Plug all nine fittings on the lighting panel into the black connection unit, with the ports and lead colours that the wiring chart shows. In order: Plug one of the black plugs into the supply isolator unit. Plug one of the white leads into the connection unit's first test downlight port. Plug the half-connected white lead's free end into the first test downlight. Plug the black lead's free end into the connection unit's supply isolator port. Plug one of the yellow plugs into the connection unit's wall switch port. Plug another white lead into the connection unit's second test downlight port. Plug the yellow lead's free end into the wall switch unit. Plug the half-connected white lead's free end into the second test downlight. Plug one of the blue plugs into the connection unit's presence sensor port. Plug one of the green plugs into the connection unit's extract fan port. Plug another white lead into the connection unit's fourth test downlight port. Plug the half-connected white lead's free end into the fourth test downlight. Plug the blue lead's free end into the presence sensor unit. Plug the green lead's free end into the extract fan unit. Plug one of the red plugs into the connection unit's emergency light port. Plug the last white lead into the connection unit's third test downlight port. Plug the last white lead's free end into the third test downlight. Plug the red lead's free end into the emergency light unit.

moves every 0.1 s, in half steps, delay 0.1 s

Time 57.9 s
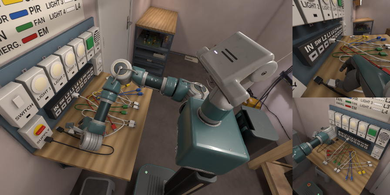C546 R433674346432572517520495598014t515527624i515568625m507542573r490541566l478539559e486600374

hold
Rm500501501
hold
hold
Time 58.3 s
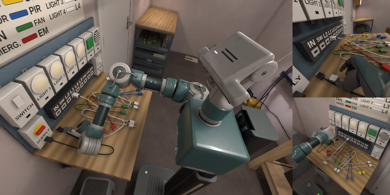C546 R433675345432571517520496598014t515527624i515568625m507543574r490541566l478539559e486600374

R494506499499500502500
R486514503497500503500
R478528506495500502500
R475534507495500502500
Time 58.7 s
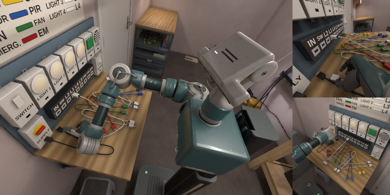C546 R430678345431571515520498598014t515527624i515568625m507543574r490541566l478539559e486602374

R481534503496500500500
R492524499
R499512497
hold
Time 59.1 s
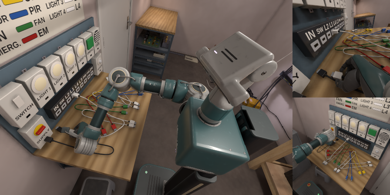C546 R427684346431571514520500598014t515527624i515568625m507543574r490541566l478539559e486606373

Rt500499500
hold
Rt500503500i500497500
Rt500505500i500495500
Ri500495500
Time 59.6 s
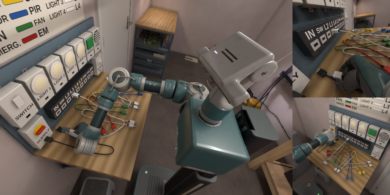C546 R427684346431571514520500598011t515529624i515566626m507543574r490541566l478539559e486606373

Rt500505500
Rt501508498i502491498
Rt502522493i504477492m500500497r500500498l501500498
Rt504535484i507465483r500500497
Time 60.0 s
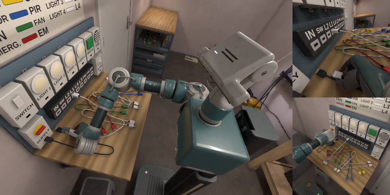C546 R427684346431571514520500598008t515531625i516564626m507544573r490541566l478539559e486606373

Rt504537482i507462481m500500497l501500497
R501498498i507463481m500500497r500500497
R501486498m500500497r500500497l501500498
R501468498t505537482m500500497l500500498
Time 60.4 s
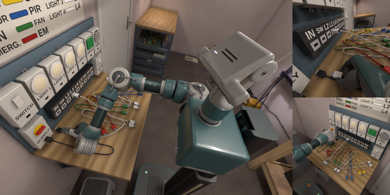C546 R427683346431571514520500598006t515532624i516563626m507544569r490540562l479539556e486605373

R503440499m500500497r500500497l500500498
R504414502
R505390504m500500497r500501497l500501498
R506378507
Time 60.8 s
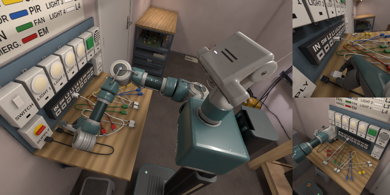C546 R427667347431571514520500598006t515532624i516563626m507544566r490540559l479540554e487595377

R505370509m500500497r500501498l500501498
R505370509502498501500
R505374509
R503382508m500501499r499501499l500501499
